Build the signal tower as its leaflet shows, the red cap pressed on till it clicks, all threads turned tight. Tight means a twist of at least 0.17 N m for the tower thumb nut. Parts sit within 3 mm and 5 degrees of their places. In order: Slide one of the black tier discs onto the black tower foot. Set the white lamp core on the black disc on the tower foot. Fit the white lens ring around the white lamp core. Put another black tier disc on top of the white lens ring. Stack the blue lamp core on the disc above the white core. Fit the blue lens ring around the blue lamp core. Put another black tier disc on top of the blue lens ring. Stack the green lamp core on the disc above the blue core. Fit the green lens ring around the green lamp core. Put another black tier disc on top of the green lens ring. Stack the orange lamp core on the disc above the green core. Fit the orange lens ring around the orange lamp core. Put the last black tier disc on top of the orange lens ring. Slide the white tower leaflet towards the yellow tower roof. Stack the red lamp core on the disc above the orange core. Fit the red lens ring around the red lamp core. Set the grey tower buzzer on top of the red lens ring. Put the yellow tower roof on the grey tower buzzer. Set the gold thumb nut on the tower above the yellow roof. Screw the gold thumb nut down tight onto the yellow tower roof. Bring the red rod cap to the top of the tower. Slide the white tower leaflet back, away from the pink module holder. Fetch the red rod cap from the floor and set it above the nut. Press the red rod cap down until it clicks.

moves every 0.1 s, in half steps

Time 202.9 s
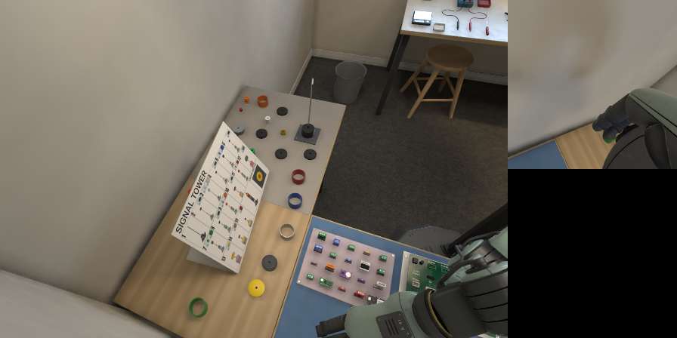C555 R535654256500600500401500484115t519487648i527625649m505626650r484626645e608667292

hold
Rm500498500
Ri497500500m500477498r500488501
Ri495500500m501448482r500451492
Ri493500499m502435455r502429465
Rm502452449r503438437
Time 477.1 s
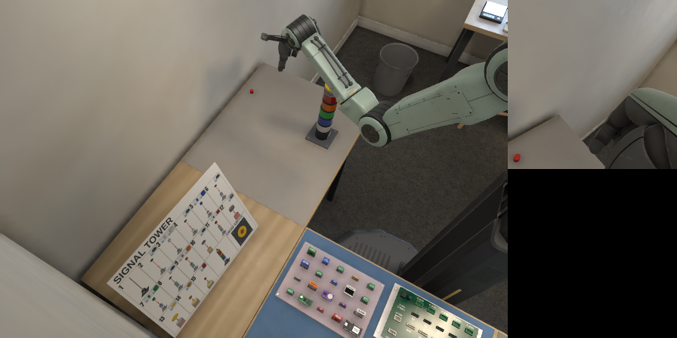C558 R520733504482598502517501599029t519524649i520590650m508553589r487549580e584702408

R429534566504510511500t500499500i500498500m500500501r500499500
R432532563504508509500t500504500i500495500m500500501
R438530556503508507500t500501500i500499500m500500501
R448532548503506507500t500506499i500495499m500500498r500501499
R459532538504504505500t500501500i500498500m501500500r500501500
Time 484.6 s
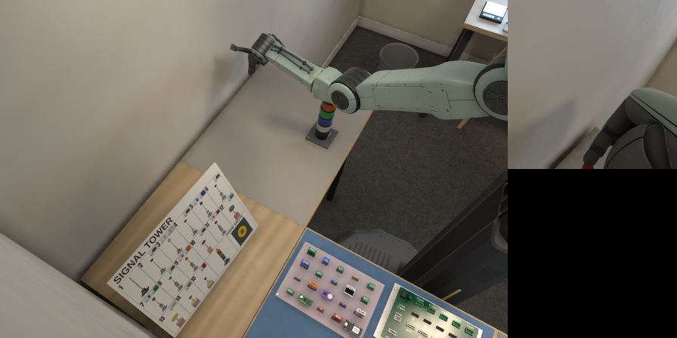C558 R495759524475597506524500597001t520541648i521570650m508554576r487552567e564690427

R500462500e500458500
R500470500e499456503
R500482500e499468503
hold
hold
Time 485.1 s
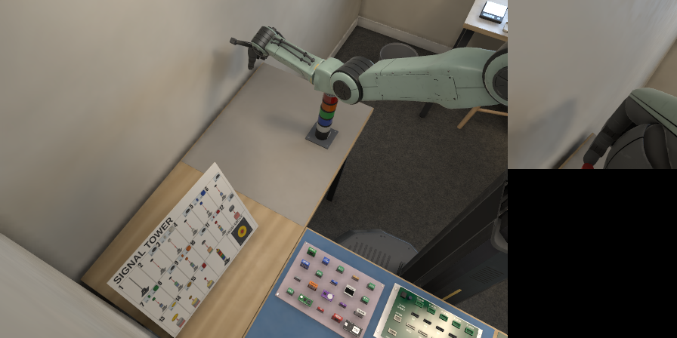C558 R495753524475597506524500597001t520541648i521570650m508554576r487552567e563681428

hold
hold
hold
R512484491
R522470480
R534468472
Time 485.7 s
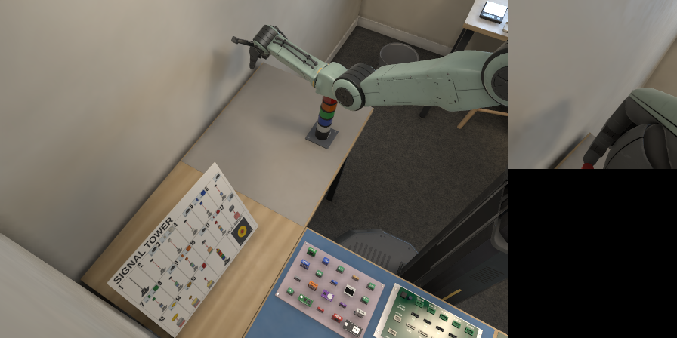C558 R498750522475597506524500597001t520541648i521570650m508554576r487552567e567686424

R541470467500498500500
R544472464500496500500
R549470459
R555468455498498501500
R560466451498496501500
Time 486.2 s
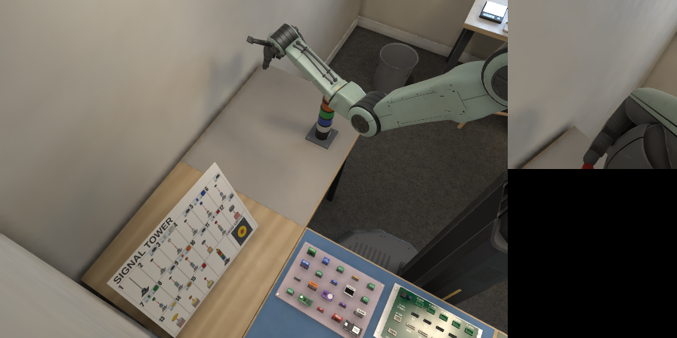C558 R510742511474596506522500598001t520541648i521570650m508554576r487552567e579700413

R567464446
R572464442499496498500t503508497
R573462439
R573458439497496499500
R573454439
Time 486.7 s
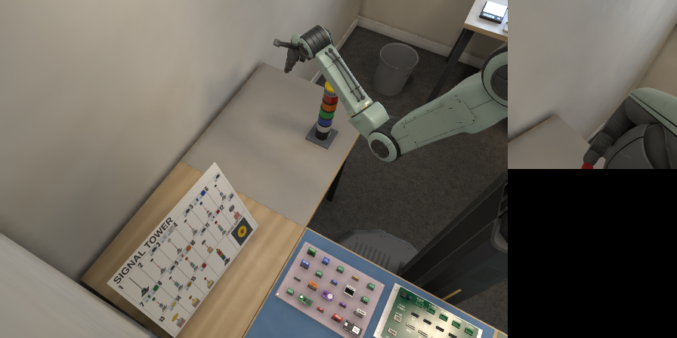C558 R529731495474596505519500598002t521541648i521570650m508554576r487552567e593710400

R571450440
R571448440499498498500
R569446441
R570446443497498499500
R568448443
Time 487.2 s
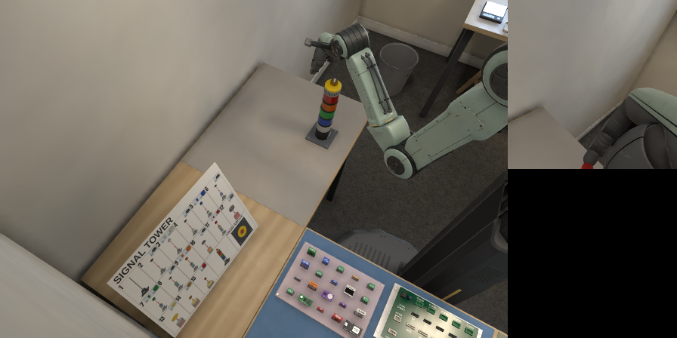C558 R549717479474596505517499598002t521541648i521570650m508554576r487552567e603715390

R565454447497498499500
R556464452
R542486464499498498500
R527504476t500508498
R513508489
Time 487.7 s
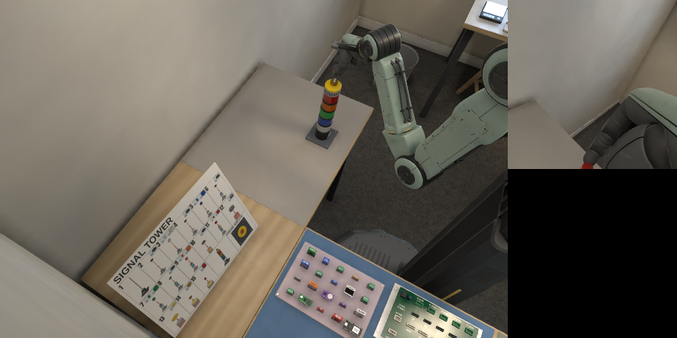C558 R562710468474597505516499599002t521541648i521570650m508554576r487552567e609717383

hold
hold
hold
R500508500
R502516499504500499500
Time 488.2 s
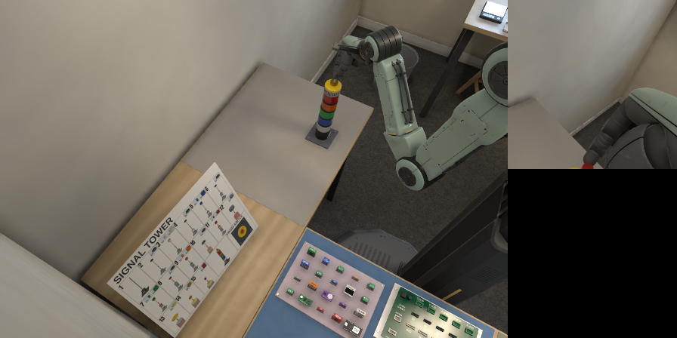C558 R562711467475597504516500599002t520541648i521570650m508554576r487552567e609717382

R501516502
R500512500
R500510500
R500510500
R500510500
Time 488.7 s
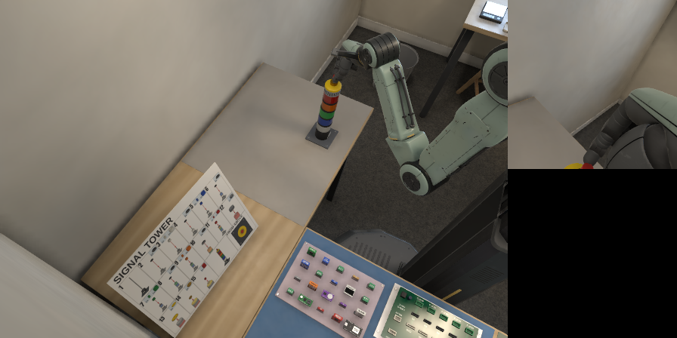C558 R563715468475597506516498599002t520541648i521570650m508554576r487552567e611717379

R502510499
R502508499
hold
R500504500
hold
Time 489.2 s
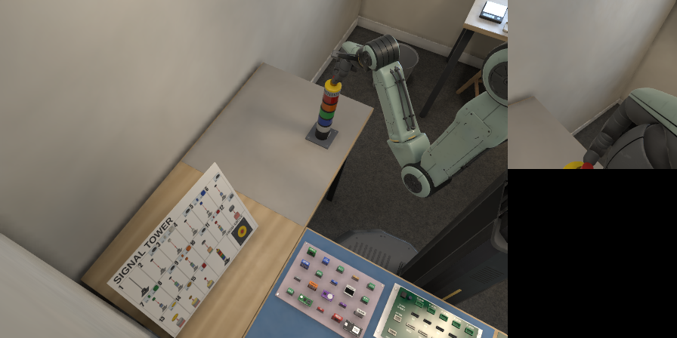C558 R563716467475597506516498599002t520541648i522570650m508554576r487552567e612717378

Rt501507498i501494498
R500504500500502500500t500502499i500498499
R500504500500504500500t500499500i500501500
R500502500500506500500
R500502500500506500500
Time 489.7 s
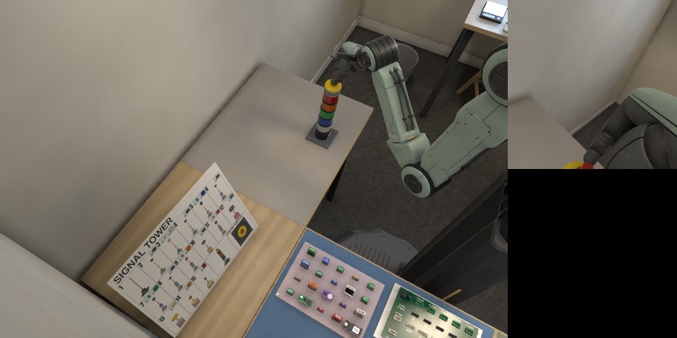C558 R563716468475597507519498598004t520539648i521571650m508554576r487552567e612717378

R500500500498506501500
hold
R500492500500502500500
R500486500500500496500
R496484500496498484500
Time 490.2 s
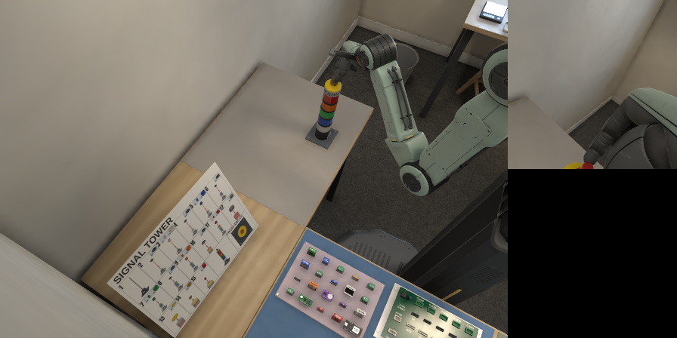C558 R563714467476597507522498598004t520539648i521571650m508554576r487552567e611717379

R492484501492494473500
R490486502492492469500t500501500
R491488504492492469500
R494492500495496481500t500502500
R499496498
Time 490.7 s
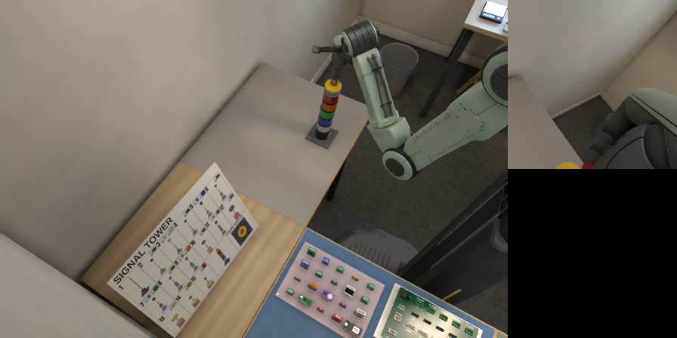C558 R562711468500600500516500599004t520539648i521571650m508554576r487552567e600714390

Rt500502499
hold
Rt499500500i499501500m500499503r500499503
Rt501515496i502486495m499499512r500496511
Rt503529489i506471488m500499508r500497507
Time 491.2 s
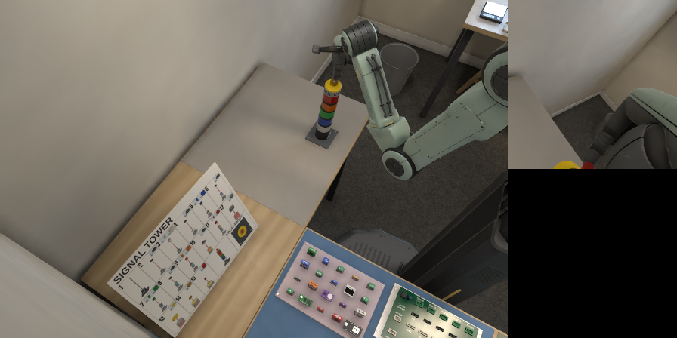C558 R562711467500600500516500599002t520541648i521571650m508552579r487550571e600714390

Rt505539481i508462480m500500502r500500501
Rt505538482m500500496r500500497
R500504500r500500497
R500508500m500500496r500501497
R500512500r500501497
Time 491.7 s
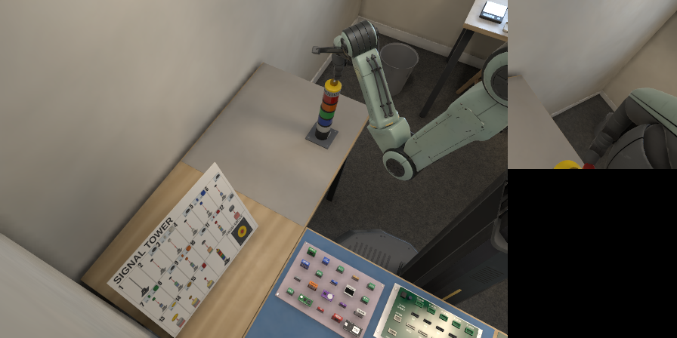C558 R562712467500600500516500599000t517543647i522569649m508552580r487549572e601715389

R500516500
R500518500t510538482m500501497r500501497
R500518500
R498522501
R497526499
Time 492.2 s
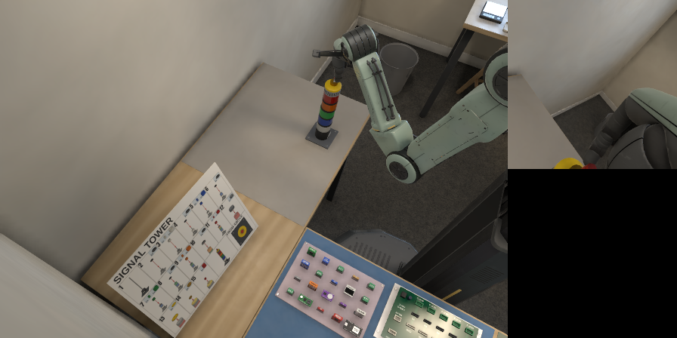C558 R562714467499600501516499599000t515544647i522568649m508554576r487551567e602715387

R496526501497498499500t509538482i507464481
R497520499t508531484i505473485m500501500
R499520496t505491504i497515505m500499514r500497512
R500520494t508492506
R498510490t508492506
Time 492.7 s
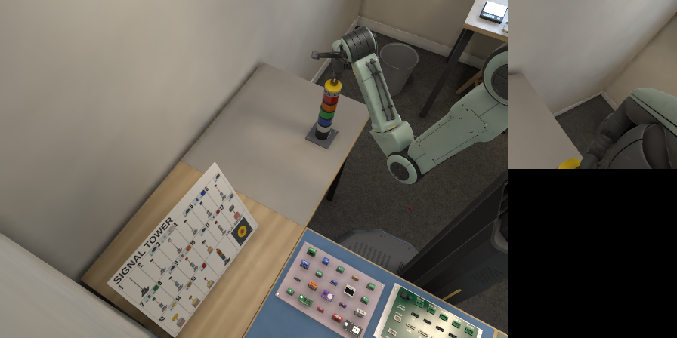C558 R562717468500600500516500599000t512556644i523565648m508552586r487548576e603715386

R497488493
R495468498t507502500i501492498m500500499
R494460502t507522491i504476491m500500496r500501497
R497460503t505525489i505473489r500500496
R501462502t504523489i504477489m500500496
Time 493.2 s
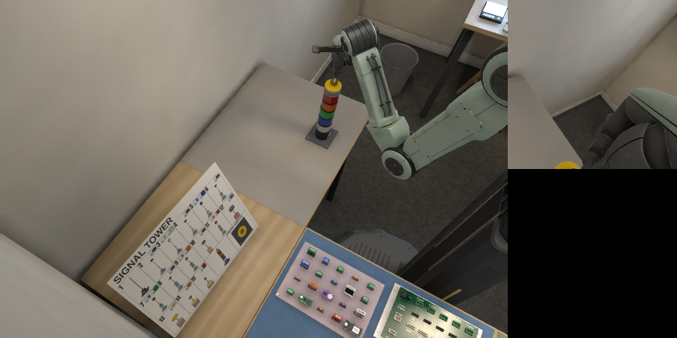C558 R562710468500600500515500599000t519554647i522566648m508553587r487549577e600714391

R502474499t500495502i499504502m499500503r500500503
R502488499t500496502i498502502r500500504
R500498500i496502502
Ri499497501
R500500500i500495500
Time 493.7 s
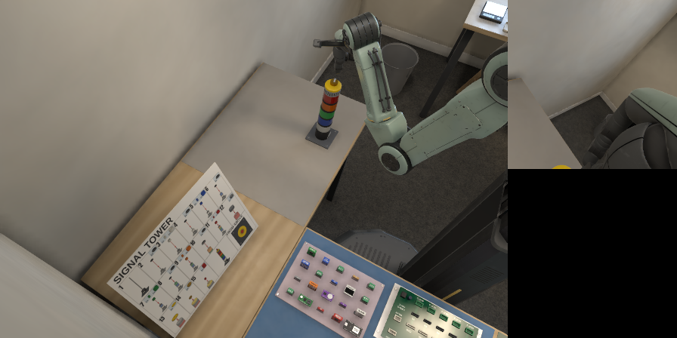C558 R562706468500600500515500599000t519550648i522568651m507553589r487548580e598713393

Rt501505499i501492498
Rt503522492i504478491m501500497r500500498
Rt505536483i507465481m501500496r500500496
Rt504531485i506470484
Rt503522489i504478489m500500496r500500496
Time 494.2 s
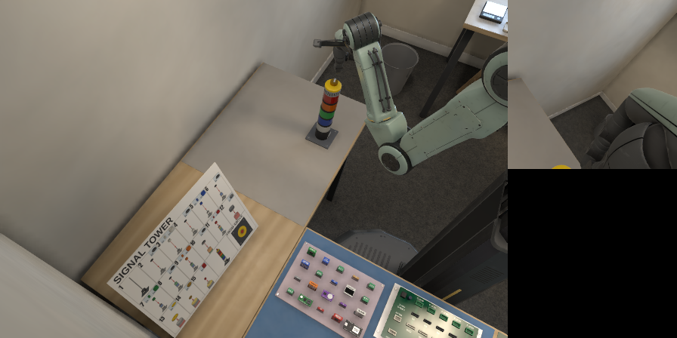C558 R562706467500600500515500599000t518552648i523563650m508553586r487549576e598713393

Rt503514494i503486494m500500496r500500497
Rt502505497i502493498m500500496r500500497
Rt501499499i501500500m500500496r500501497
Ri501500500m500500497r500501497
Rt500496501i500507502m500499501r500500498
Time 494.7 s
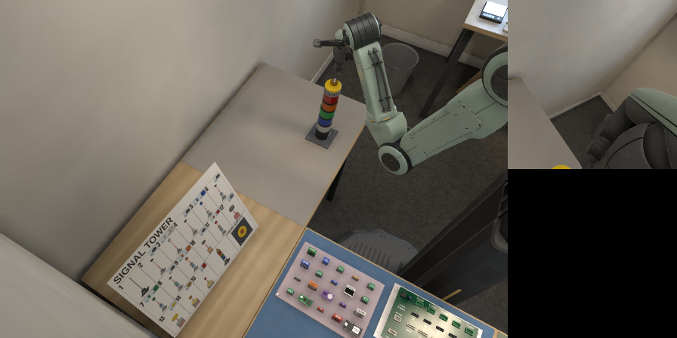C558 R562706467500600500515500599000t518550647i523565650m508553580r487549571e598713393

Rt500481504i499521504m499499521r500496510
Rt500455504i500538503m498515550r499501542
Rt501446500i504552496m497553564r498534570
Rt501458497m498567549r497578562
Rt501477496i504524495m499552521r498576533
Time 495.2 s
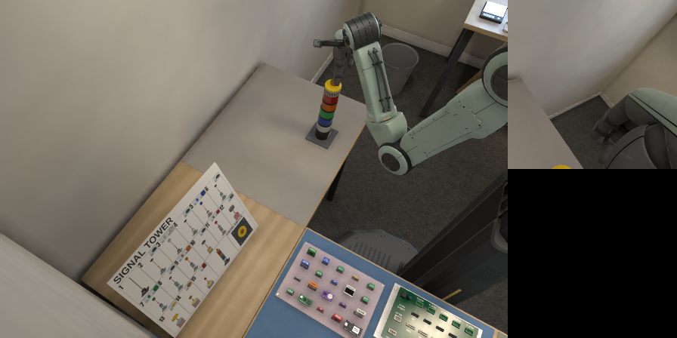C558 R562706467500600500515500599089t519498650i526618651m505594647r485577641e598713393

Rt500488497i501507498
Ri500501500m500514499r500516498
Rt500497499i499500500
Ri500501500
Rt501501500
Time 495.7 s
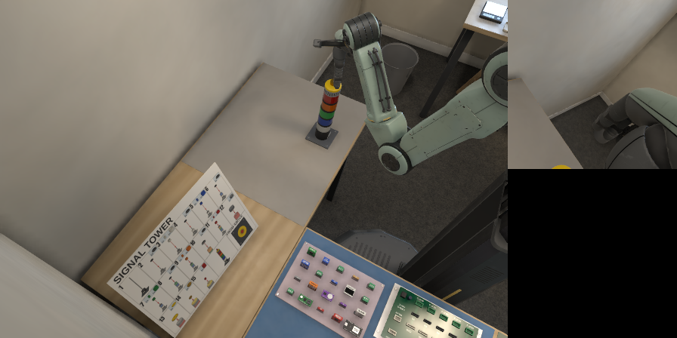C558 R562706467500600500515500599115t519486647i527626649m505626650r484626646e598713393

hold
Ri500499500
R491500493500496500500t500508501i500496501m500497500r500497500
R472498479501488502500t500512502i500493501m500493500r500493500
R452498461501480502500t500514501i500491501m500490500r500490500
R435506444500474500500t500512500i500490500m500489500r500489500
